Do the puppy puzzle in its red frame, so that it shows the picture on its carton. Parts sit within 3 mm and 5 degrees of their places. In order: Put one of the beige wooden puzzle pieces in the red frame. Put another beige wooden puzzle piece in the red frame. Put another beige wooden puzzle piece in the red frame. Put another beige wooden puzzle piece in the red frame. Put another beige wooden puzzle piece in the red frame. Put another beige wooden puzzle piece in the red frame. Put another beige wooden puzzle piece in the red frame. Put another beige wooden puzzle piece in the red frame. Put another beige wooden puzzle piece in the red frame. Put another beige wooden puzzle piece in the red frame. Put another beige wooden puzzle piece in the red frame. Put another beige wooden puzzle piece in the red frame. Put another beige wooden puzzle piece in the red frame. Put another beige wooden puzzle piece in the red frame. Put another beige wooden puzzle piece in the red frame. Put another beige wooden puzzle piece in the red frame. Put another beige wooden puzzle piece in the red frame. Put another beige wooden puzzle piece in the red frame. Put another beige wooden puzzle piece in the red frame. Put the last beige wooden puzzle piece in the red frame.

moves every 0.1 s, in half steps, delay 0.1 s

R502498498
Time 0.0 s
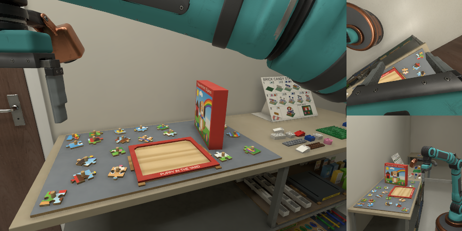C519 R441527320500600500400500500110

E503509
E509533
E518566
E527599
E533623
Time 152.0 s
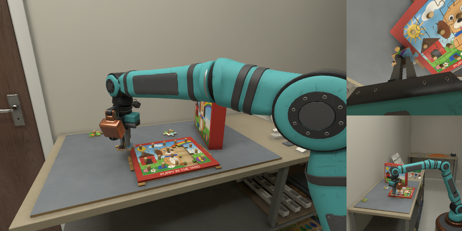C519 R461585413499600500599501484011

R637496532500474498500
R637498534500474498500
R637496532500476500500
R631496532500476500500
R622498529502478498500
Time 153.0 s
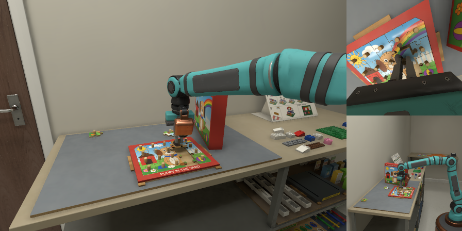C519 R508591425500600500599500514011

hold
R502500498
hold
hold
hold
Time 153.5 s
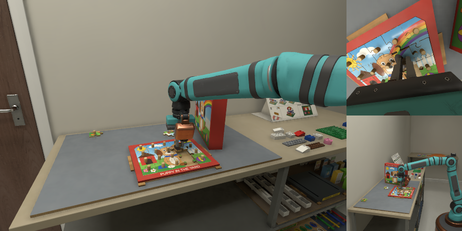C519 R508593425500600500599501515011

R502496498497500510500
R502496500493500519500
R504496501493500517500
R502498500497500510500
R500500498
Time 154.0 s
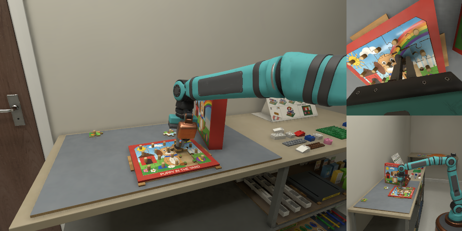C519 R508593425491599496598510514011

R500502498
R504502499
hold
R506498501
hold
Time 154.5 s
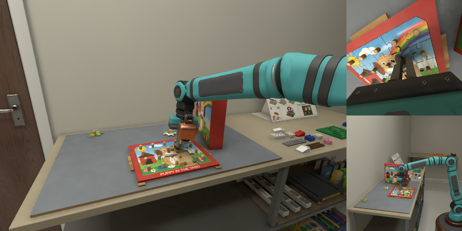C519 R508594425490599496598510514011

hold
R502496498
hold
hold
R500498498500500498500
R500498498503500494500
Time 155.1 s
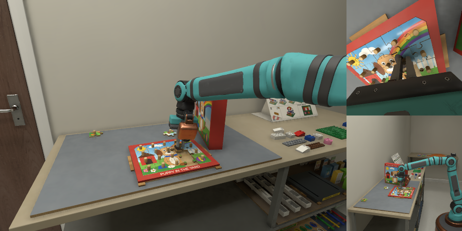C519 R509594425490599496598510514011

R500500498503500490500
R501502496506500489500
R500506498504500488500
R500508498503500490500
R500504498
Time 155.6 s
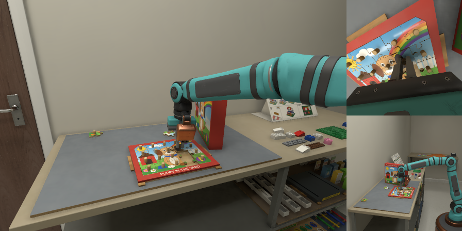C519 R508595425498600499599502514011

hold
hold
R502498498500500500518
hold
hold
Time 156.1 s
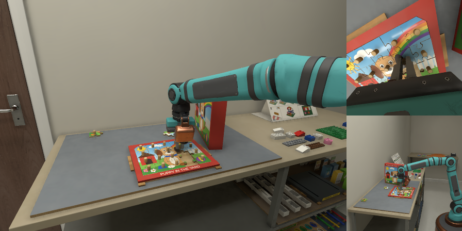C519 R508595425500600500599500514021

hold
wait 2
R500474500
R499454510
R491454545500502500500
R482474584500504500500
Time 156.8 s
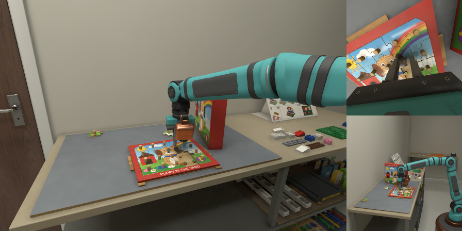C519 R508591426500600500599500514029

R472492621500506500500
R467498639
R468498641502504500500
R470498635502504500500
R475498618502504500500
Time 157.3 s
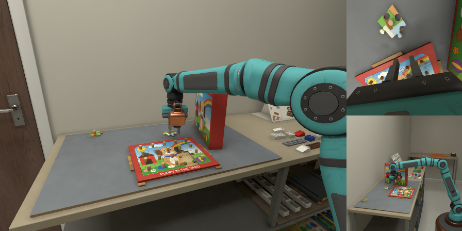C519 R501589455500600499599500511029

R480498594502504500500
R488498557
hold
hold
hold
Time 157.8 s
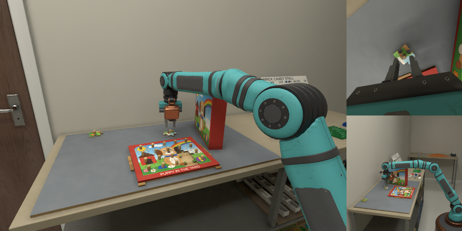C519 R497589471500600500600500509029

R502498498
R502502498
R502520498
R502540498
R502540498
